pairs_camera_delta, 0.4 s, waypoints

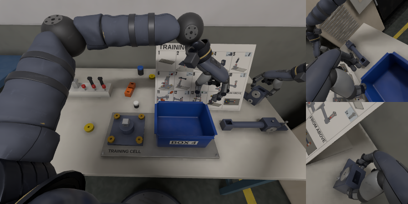R 527 -55 629, 0 66 75, -47 -66 59, 50, tips 15 14 124, 23 79 125, 6 79 125, -10 40 63, -21 40 57. L 187 -23 443, 0 67 74, -97 -18 16, 38, tips 15 -20 124, 24 -74 125, 6 -74 125, -10 -40 66, -21 -39 60. Base. Head 19 48. Camera 509, 0 -66 -75

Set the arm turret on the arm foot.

R: position x=+1 y=-1 z=-1 grip=-15 thumb thumb_x=+3 thumb_y=+35 thumb_z=-9 index index_x=-1 index_y=-18 index_z=-3 middle middle_x=+0 middle_y=-18 middle_z=-5 ring ring_x=+0 ring_y=+0 ring_z=-4 little little_x=+1 little_y=+1 little_z=-2 | L: position x=+0 y=+0 z=+0 grip=-1 thumb thumb_x=+0 thumb_y=+0 thumb_z=+0 index index_x=-1 index_y=+0 index_z=+0 middle middle_x=+0 middle_y=+0 middle_z=+0 ring ring_x=+0 ring_y=+0 ring_z=+0 little little_x=-1 little_y=+0 little_z=-1 | base forward=+0 left=+0 turn_left=+0.0 | head pan=-0.1 tilt=+0.0
